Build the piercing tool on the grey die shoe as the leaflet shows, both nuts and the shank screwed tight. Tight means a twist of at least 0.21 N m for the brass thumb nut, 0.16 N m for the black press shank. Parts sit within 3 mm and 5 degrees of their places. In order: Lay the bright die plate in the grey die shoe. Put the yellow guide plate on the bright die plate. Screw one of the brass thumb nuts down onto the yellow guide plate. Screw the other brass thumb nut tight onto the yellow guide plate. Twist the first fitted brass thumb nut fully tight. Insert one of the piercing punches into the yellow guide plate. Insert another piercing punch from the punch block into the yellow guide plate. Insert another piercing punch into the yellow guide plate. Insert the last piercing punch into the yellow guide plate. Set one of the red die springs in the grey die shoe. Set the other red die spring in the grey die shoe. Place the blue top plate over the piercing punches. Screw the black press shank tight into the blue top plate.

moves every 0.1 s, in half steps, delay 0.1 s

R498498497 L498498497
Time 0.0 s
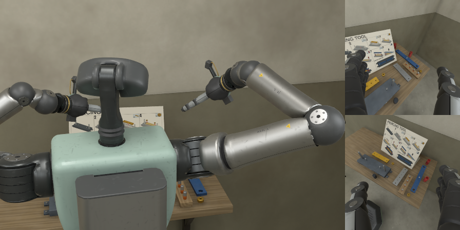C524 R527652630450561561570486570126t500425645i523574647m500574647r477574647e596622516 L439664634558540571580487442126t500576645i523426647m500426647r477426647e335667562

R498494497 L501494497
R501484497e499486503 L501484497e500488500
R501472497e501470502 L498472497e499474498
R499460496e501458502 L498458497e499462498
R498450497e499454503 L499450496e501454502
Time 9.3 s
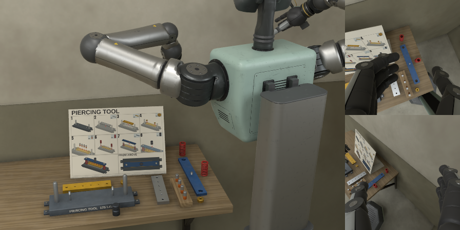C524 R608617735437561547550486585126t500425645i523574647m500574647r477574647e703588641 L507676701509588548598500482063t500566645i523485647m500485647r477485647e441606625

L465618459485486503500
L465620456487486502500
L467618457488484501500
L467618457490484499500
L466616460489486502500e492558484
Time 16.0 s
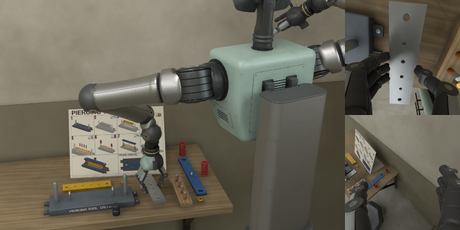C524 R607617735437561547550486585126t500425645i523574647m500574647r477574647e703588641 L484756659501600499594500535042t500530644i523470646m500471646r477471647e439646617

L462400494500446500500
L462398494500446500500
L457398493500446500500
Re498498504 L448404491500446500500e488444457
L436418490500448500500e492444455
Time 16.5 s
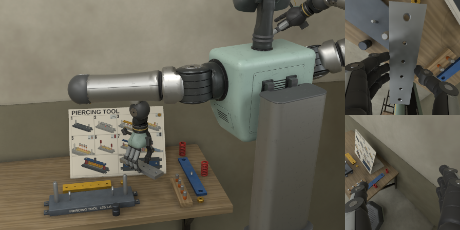C524 R607617735437561547550486585126t500425645i523574647m500574647r477574647e703588641 L473730658501600500565500576042t500530644i523470646m500471647r477471647e434634604

Re499498503 L419434487500452500500e494452448
Re501498502 L403450485500456500500e498462446
L398470484500464500500e501478451
L393488485501468502500e501492458
L395504486501470502500
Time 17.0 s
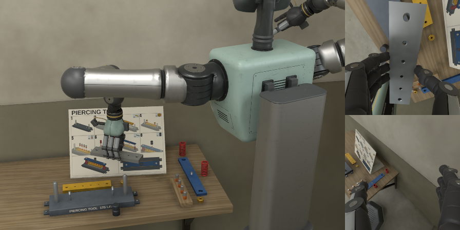C524 R607617735437561547550486585126t500425645i523574647m500574647r477574647e703588641 L449718655501600500529500596042t500530644i523470646m500471647r477471647e433623589

L402524486498466501500
L415546488498462501500
L440564492501462502500
L465578495501464502500
L486576497501468502500
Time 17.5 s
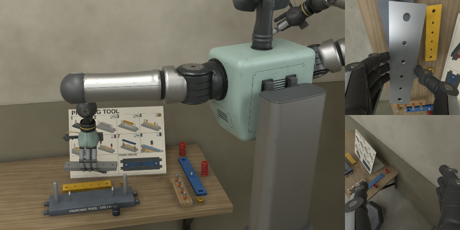C524 R607617735437561547550486585126t500425645i523574647m500574647r477574647e703587641 L426732652501600500496501600042t500530644i523470646m500471647r477471647e433626587

L494564499501474502500
L500550500501482502500
L503534501501490502500
L504518499
L503502498
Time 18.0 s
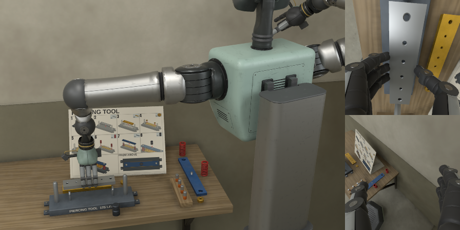C524 R607617735437561547550486585126t500425645i523574647m500574647r477574647e703587641 L424748652501600500478500598042t500530644i523470646m500471647r477471647e433633592

hold
hold
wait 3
L504490499
hold
hold
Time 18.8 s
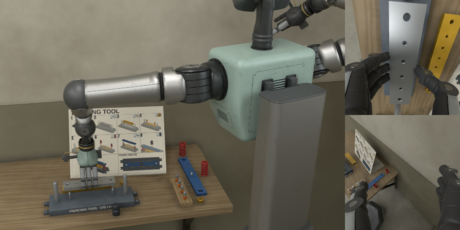C524 R607617735437561547550486585126t500425645i523574647m500574647r477574647e703587641 L424749652501600500479500598042t500530644i523470646m500471647r477471647e433634592

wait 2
L504498499498500501500
L506502498
L509502499497500499500
L507500500
L507500500
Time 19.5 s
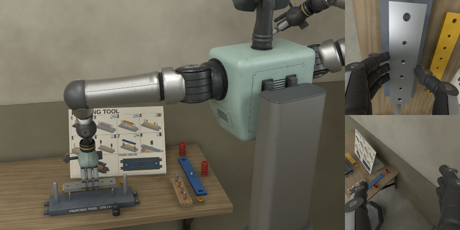C524 R607617735437561547550486585126t500425645i523574647m500574647r477574647e703587641 L425750652500600499479501598042t500530644i523470646m500471647r477471647e433635594

L505502497500502500500
L505502497t500469488r500521494
L503502498
L502502499
L502502499
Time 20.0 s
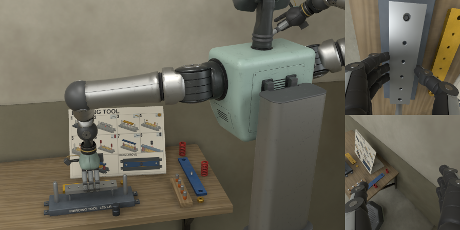C524 R607617735437561547550486585126t500425645i523574647m500574647r477574647e703587641 L426753652501600498479502598042t500530644i523471646m500471647r477471647e433636595

L504502499
L504502499500500500500
L502502499
L502502499
L502502499
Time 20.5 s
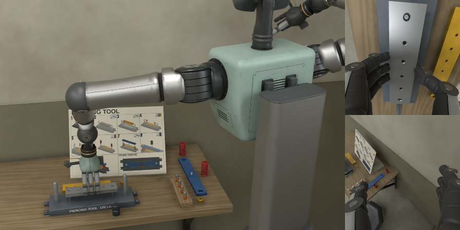C524 R607617735437561547550486585126t500425645i523574647m500574647r477574647e703587641 L426756652501600498479502598042t500530644i523471646m500471647r477471647e434637596

L504502499
L504502499
L503502501
L503502501
L502502499
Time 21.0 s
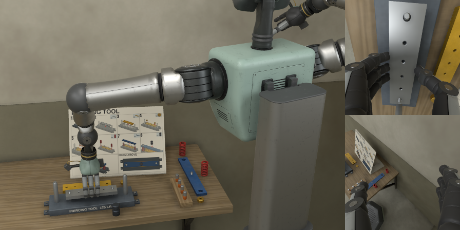C524 R607617735437561547550486585126t500425645i523574647m500574647r477574647e703587641 L426759652501600498479502598042t500530644i523471646m500471647r477471647e434639597

L502504499
L504504499
L504502499
L503502501
L503502501
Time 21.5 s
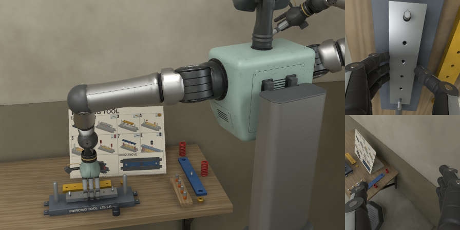C524 R607617735437561547550486585126t500425645i523574647m500574647r477574647e703587641 L426762652501600498479502598042t500530644i523471646m500471647r477471647e434640598

L503500501
hold
hold
hold
L502502499t500476492i500515496m500515496r500516495
Lt500492498i500505499m500505499r500506499
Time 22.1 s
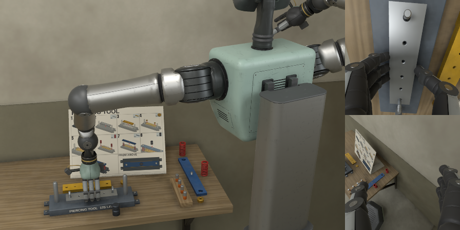C524 R607617735437561547550486585126t500425645i523574647m500574647r477574647e703587641 L426764652501600498479502598042t500530644i523470646m500471646r477471647e435641599

Lt500501500i500499500m500499500r500499500
L502500499
L502498499t500501500i500499500m500499500r500499500
L503494498
L503476498t500503500i500498500m500498500r500498500
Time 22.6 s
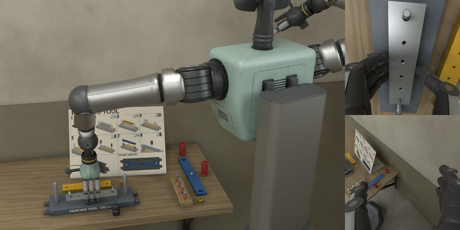C524 R607617735437561547550486585126t500425645i523574647m500574647r477574647e703587642 L426764652501600498479502598046t500532645i523468647m500468647r477468647e435641599

L501458504501500502500t500507500i500494500m500494500r500493500
L490448528508500512500t500509500i500492500m500492500r500491500
L482452556514500517500t500507500i500494500m500494500r500494500
L470464588513500515500i500497500e501490538
L464486601507502507500e509502581
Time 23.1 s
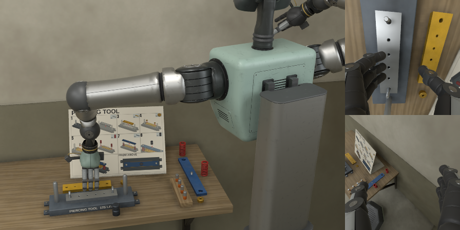C524 R608617734437561547550486585126t500425645i523574647m500574647r477574647e703587641 L423753661493600505480494598060t500540645i523461647m500461647r477461647e434637597

L465504596497502495500
L473520571490500485500
L487532538490500485500
L497532509494500492500
L499518496
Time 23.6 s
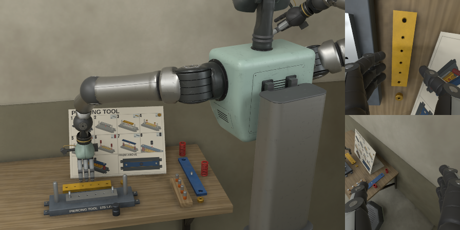C524 R607617735437561547550486585126t500425645i523574647m500574647r477574647e703588641 L416758680500600500480500598062t500541645i523461647m500461647r477461647e440642622

L499504496
hold
L502500499
L502502499
L502516499498500501500
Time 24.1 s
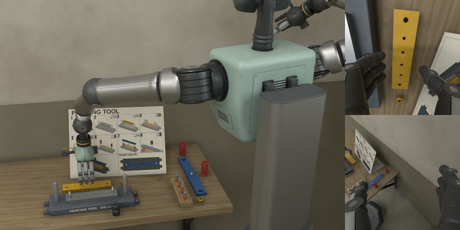C524 R607617734437561547550486585126t500425645i523574647m500574647r477574647e703588641 L416759680500600500480500598062t500541645i523461647m500461647r477461647e441644624

L503530498498502501500
L503538498
L501540497
L501534497
L502524499500500500500
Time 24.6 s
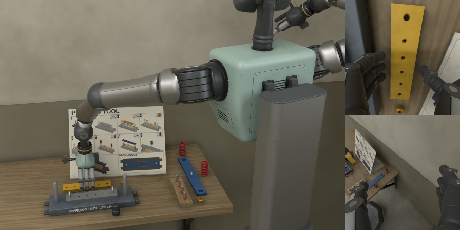C524 R607617735437561547550486585126t500425645i523574647m500574647r477574647e703588641 L416767680500600499481501598062t500541645i523461647m500461647r477461647e444649628

L502510499
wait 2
L501500497
hold
Lt500498500i500502500m500502500r500502500
Lt500495500i500505500m500505500r500505500
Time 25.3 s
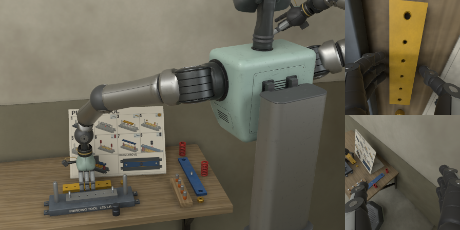C524 R608617735437561547550486585126t500425645i523574647m500574647r477574647e703588641 L416771680500600499481501598062t500541645i523461647m500461647r477461647e446652629

hold
Lt500495500i500505500m500505500r500505500
Lt500495500i500505500m500505500r500505500
Lt500495500i500505500m500505500r500505500
Lt500495500i500505500m500505500r500505500
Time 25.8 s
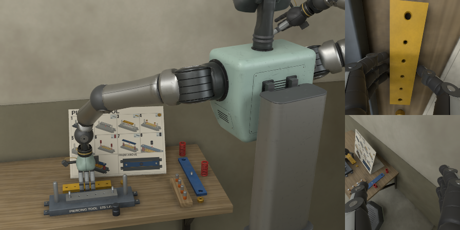C524 R608617735437561547550486585126t500425645i523574647m500574647r477574647e703588641 L416771680500600499481501598051t500535645i523467647m500467647r477464647e446652630

Lt500495500i500505500m500505500r500505500
Lt500501500i500501500m500505500r500505500
Lm500500499r500505500
Lr500505500
L499500498r500505500
Lr500502500
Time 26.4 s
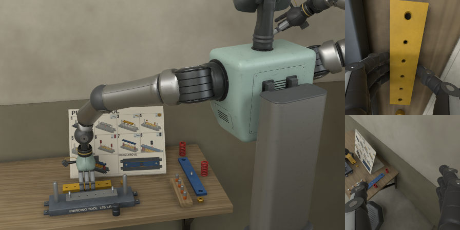C524 R608617735437561547550486585126t500425645i523574647m500574647r477574647e703588641 L416771680500600499481501598047t500534645i523470647m500470646r477470647e446652629

L499500498500500500500t500490499i500506499m500505500r500505499
Lt500477494i500512497m500511498r500511497
Lt500467488i500518495m500517496r500518495
L501496497t500468487i500519495m500517496r500519495
L501486497t500467486i500520494m500519495r500520494
L501472497
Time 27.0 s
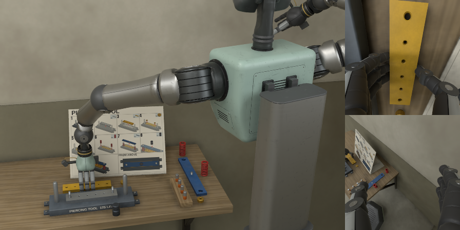C524 R607617735437561547550486585126t500425645i523574647m500574647r477574647e703588641 L416771680500600499481501598042t500531645i523471646m500471646r477471647e446652630

L503452493t500467487
L507430486
L510414476
L515412466502498499500
L520414448
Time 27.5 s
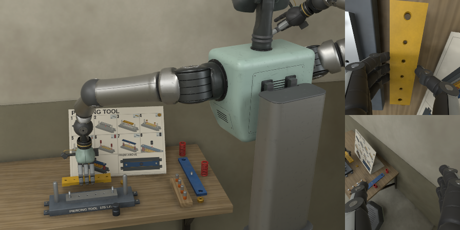C524 R607617735437561547550486585126t500425645i523574647m500574647r477574647e703588641 L417759677500600499481501598042t500531644i523471646m500471646r477472647e439643621

L525422433500498500500
L529450421
L532480416
L527504429
L521518452500498500500e499500467
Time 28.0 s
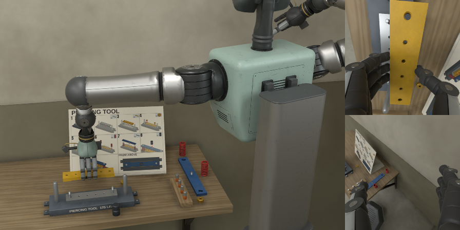C524 R607617734437561547550486585126t500425645i523574647m500574647r477574647e703588641 L423744658500600499480501598042t500531644i523471646m500471646r477472647e433633597

L512526475e500502493
L506524491
L502508499
hold
L503492498
